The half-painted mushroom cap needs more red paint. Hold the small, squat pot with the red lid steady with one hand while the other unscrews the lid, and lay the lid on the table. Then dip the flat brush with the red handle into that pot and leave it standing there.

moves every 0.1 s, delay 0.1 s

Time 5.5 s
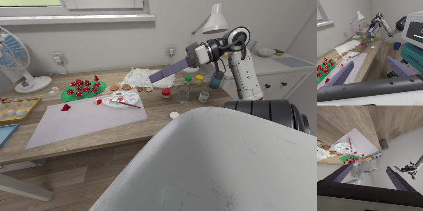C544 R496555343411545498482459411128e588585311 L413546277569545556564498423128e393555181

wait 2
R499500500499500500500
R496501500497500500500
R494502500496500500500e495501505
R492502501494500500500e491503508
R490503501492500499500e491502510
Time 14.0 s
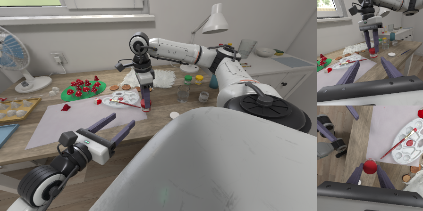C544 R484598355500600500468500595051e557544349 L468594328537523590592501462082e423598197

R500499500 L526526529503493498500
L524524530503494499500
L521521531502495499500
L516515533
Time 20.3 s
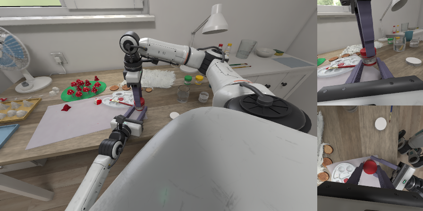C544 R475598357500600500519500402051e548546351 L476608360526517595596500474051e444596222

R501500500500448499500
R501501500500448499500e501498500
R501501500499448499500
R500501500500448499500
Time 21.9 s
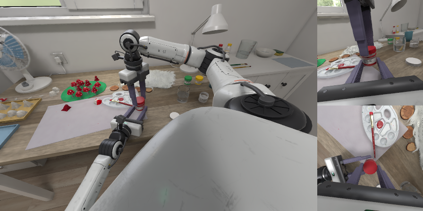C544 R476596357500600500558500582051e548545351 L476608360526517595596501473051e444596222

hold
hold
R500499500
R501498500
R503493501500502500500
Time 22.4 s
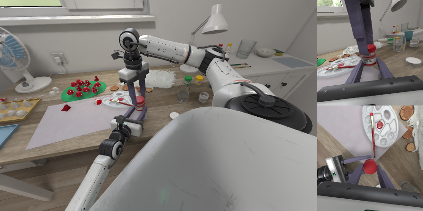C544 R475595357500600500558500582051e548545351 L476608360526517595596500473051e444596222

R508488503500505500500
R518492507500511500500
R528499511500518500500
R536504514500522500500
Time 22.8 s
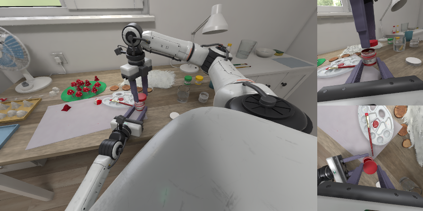C544 R481592360500600500568500574051e555543350 L476608360526517595596500473051e444596222

R541505516500525499500
R543506516500527499500
R542510516500526500500
R537522514500522500500
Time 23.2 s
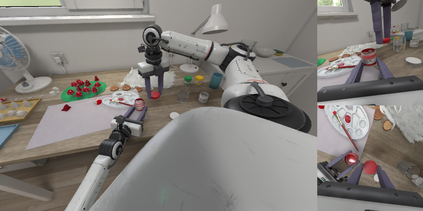C544 R499594366500600500591500542051e572540343 L476608360526517595596500473051e444596222

R529533511500518500500
R517538507500511499500
R506538503
R501532501
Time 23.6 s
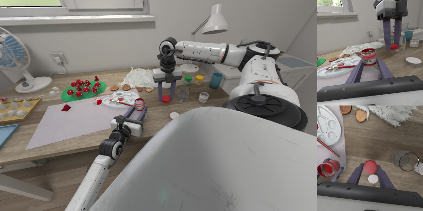C544 R510609370501600499598499520051e578539340 L476608360526517595596501473051e444596222

R500523500
R500515500
R500510500
R500505500
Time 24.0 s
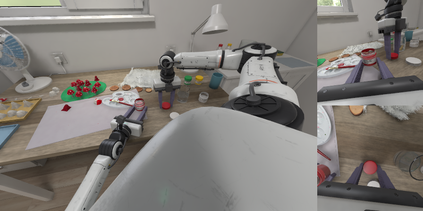C544 R510619371501600500598499521051e577539340 L476608360526517595596500473051e444596222

hold
hold
R500500499500500501525
hold
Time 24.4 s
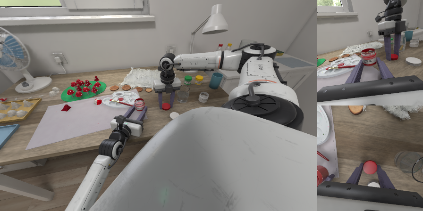C544 R510619370500600500598500521051e578539340 L476608360526517595596500473051e444596222

hold
hold
hold
hold
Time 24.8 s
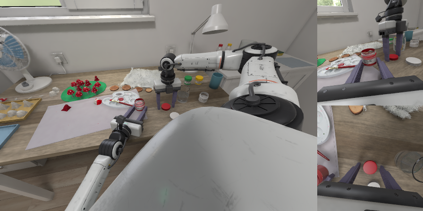C544 R510619370500600500598500521076e578539340 L476608360526517595596500473051e444596222

R500499501
R500492501
R499483500500501500500
R498474499500502499500
R494467497500504500500
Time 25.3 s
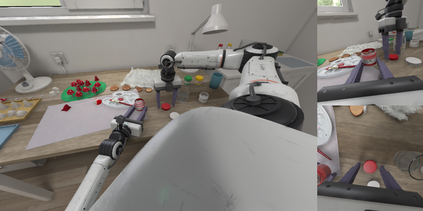C544 R510614370500600500598500520076e578539340 L476608360526517595596500473051e444596222

R484464493500510500500
R474464490500516500500
R467466488500520500500
R465468486500522500500
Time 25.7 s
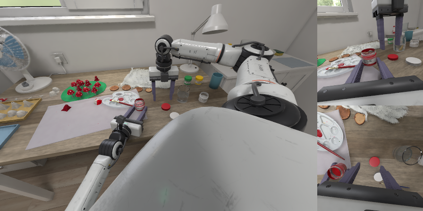C544 R501598367500600500600500501076e570541344 L476608360526517595596500473051e444596222

R462473485500523500500e462504516
R461480485500524500500e460501514
R464487487500523500500e463499511
R470492488499519500500
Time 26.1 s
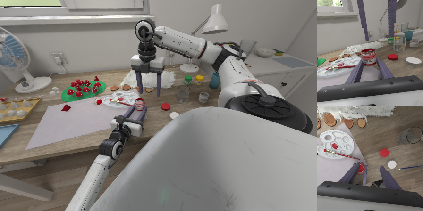C544 R485587361500600501594500466076e553542350 L476608360526517595596500473051e444596222

R478495491499514500500
R486498495500509500500
R493500497500505501500
R497500499500502501500
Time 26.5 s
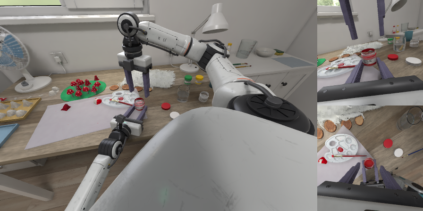C544 R476585357501600500586499449076e546541351 L476607360526517595596500473051e444596222

hold
R499500500500500500500
hold
hold
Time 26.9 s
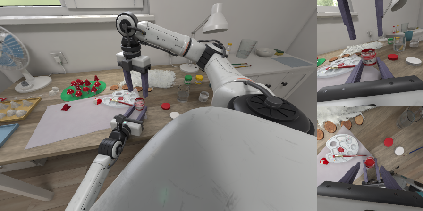C544 R475585357500600500585500448076e546541351 L476607360526517595596500473051e444596222

R500508500
R500517500
R500524500
R500526500
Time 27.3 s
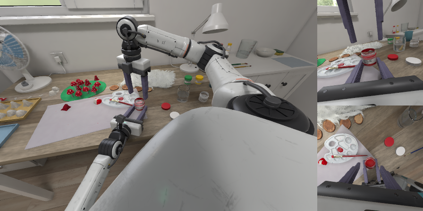C544 R475590357500600500585500448076e547543351 L476607360526517595596500473051e444596222

R500522500
R500518500
R501515500
R500512500
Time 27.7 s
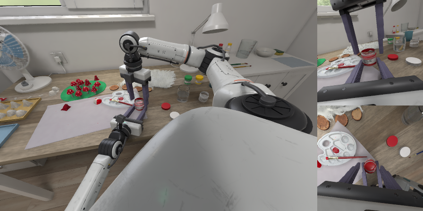C544 R475599357500600500585500448076e549545351 L476607360526517595596500473051e444596222

R500507500
hold
hold
R500499500500500500460
R500499500500500500460
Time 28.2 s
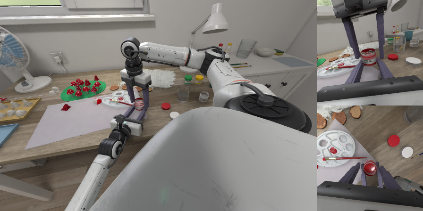C544 R475602357500600500585500448076e549546351 L476607360526517595596500473051e444596222

R500500500500500500460
R500500500500500500460
R500500500500500500460
R500500500500500500490
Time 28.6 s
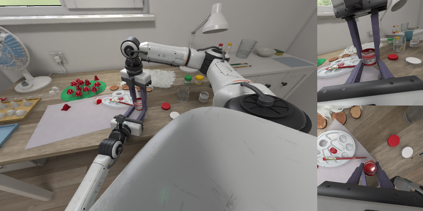C544 R475602357500600500585500448050e549546351 L476607360526517595596500473051e444596222

R500500500500500500490
R500500500500500500490
hold
hold
hold
hold
hold
L500500500500500500531
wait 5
R500495500 L499499495
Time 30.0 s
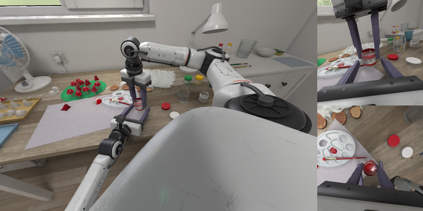C544 R475602357500600500585500448050e549546351 L476607360526517595596500473082e444596222

R500487500 L496499487
R506485506500502500500 L493498477
R517491516500504500500 L491495467
R526498526500506500500 L489491461
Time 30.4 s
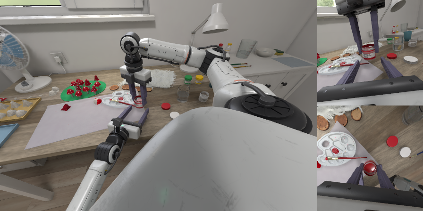C544 R477597359500600500584500446050e552544350 L474606352526517595596500473082e442602212

R531505533500507500500 L488484457e488513462
R534509536500508500500 L489480458e487508464
R536510536501508500500 L491480464e489505470
R536510536501508500500 L493484472e491503478
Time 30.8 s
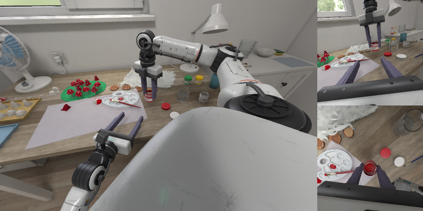C544 R492600374500600499578500437050e563543347 L468599334526517595596500474082e438607196

R535510537500508499500 L495489480e493502484
R533510535500508499500 L498494488e495501491
R529512530501507500500 Le498500497
R521514521501505500500
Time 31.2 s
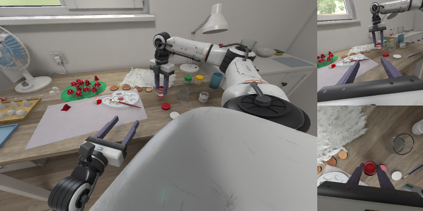C544 R507604390500600499569499428050e568542345 L466595326526517595596500473082e435608192

R510517511
R503517504 L499500500
R501514500
R500508499 L500500500
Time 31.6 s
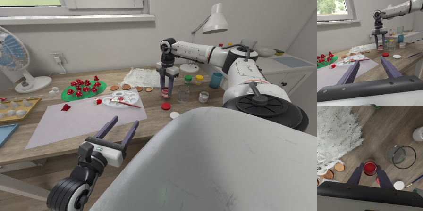C544 R511612394500600500567500426050e568543345 L466595326526517595596500473082e435608192

hold
R500500500
hold
hold
R500500500500500500522
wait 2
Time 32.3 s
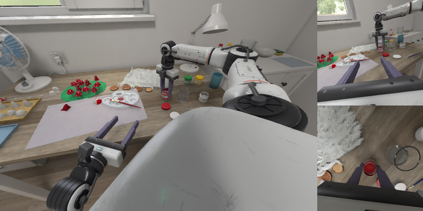C544 R511613394500600500567500426050e568543345 L466595326526517595596500473082e435608192

hold
hold
hold
R500495500
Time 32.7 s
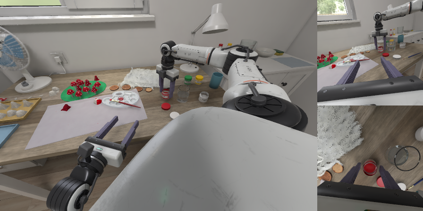C544 R511613394500600500567500426072e568543345 L466595326526517595596500473082e435608192

R500487500
R499476500
R499467499500501500500
R492469495501506503500
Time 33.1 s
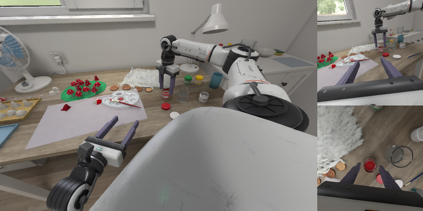C544 R511603394500600500567500425072e568542345 L466595326526517595596500473082e435608192

R481479487502515508500
R473491482502521511500
R470500480502523513500
R468504479501523514500
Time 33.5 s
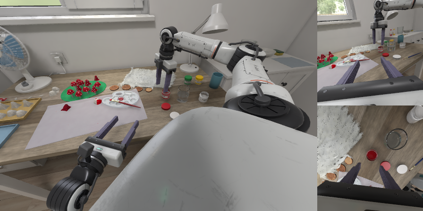C544 R500598387485599506542512410072e573540343 L466595326526517595596500473082e435608192

R469504479499523515500
R469505480498523515500
R469505480497523515500
R469504479496522516500
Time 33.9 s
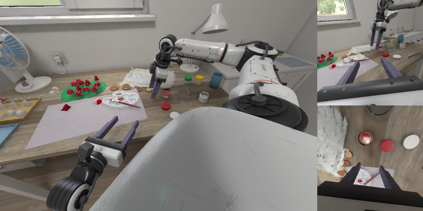C544 R486600378467594513505515401072e578539340 L466595326526517595596500473082e435608192

R470503480495521516500
R473503482495519515500
R476503484495516513500
R482502488495512510500
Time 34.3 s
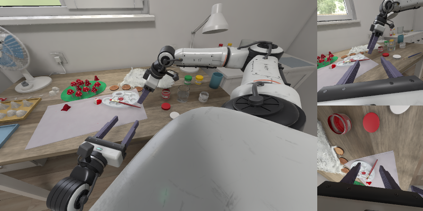C544 R474601370451585519474506404072e579538339 L466595326526517595596500473082e435608192

R488501492496508507500
R493501495498505505500
R497501497
R499500499500501501500
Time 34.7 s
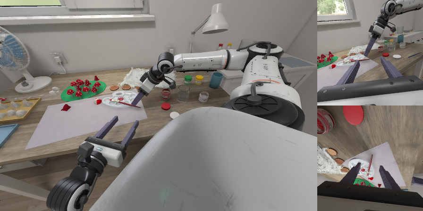C544 R470602367447582520465500406072e579538339 L466595326526517595596500473082e435608192

hold
hold
R497506501500500500464
R493513502
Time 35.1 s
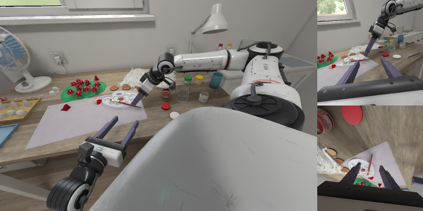C544 R470603367446582521465500407072e579538339 L466595326526517595596500473082e435608192

R490519502
R489521502
R491519502
R493515502
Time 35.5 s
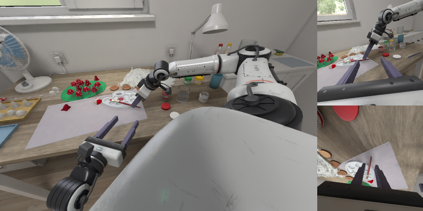C544 R465611368446582520465500406036e574542342 L466595326526517595596500473082e435608192

R495512502
R496510502
hold
R499501500
